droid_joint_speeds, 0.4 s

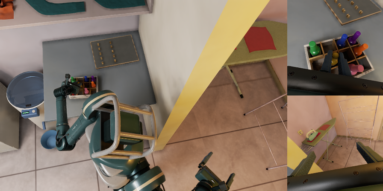R joints 23 66 41 142 -95 90 33, 353 -315 485, 91 24 -33, 24 -97 -5, 110. L joints -54 -11 81 121 -101 58 -41, 19 561 83, 59 42 -69, 58 -82 -1, 16. Torso joints 483. Base. Camera -42 -220 1433, 27 33 -91, 85 -52 6

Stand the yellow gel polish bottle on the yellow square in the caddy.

[0.00, 0.01, -0.01, 0.00, 0.00, 0.00, 0.01, 0.00, 0.00, 0.00, -0.01, -0.01, 0.00, -0.02, 0.01, 0.91, 0.000, 0.000, 0.000, 0.000]
